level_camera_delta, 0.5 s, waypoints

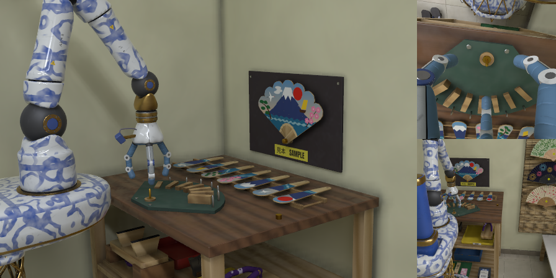R -177 388 1507, 0 100 -1, -20 1 98, 91, tips 0 -55 149, 46 27 149, -46 26 149. Base. Camera 473, -1 19 98, 100 3 0

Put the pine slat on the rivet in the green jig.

R500500500500500500551t500473498i525514498m475514498 B500500500
